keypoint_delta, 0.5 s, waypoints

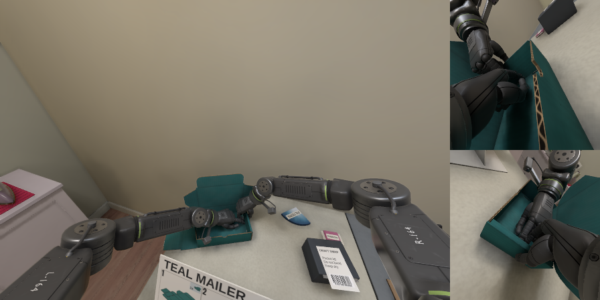R 87 611 381, 10 99 1, -99 10 -5, 7, tips 12 25 105, 14 50 104, 5 38 49, -8 36 48, -18 35 43. L 30 651 364, 27 96 10, -90 29 -33, 0, tips 28 -66 79, 23 -94 101, 5 -34 54, -8 -32 49, -19 -32 46. Base. Camera 1449, 0 55 83, 100 0 0

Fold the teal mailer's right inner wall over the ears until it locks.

R499512499496500498508500498t501511497i500500500m500499504r500499500l500500501 L503499502498500497499500497t501499500i503488492m500500500r500500500l500500501 B500500500
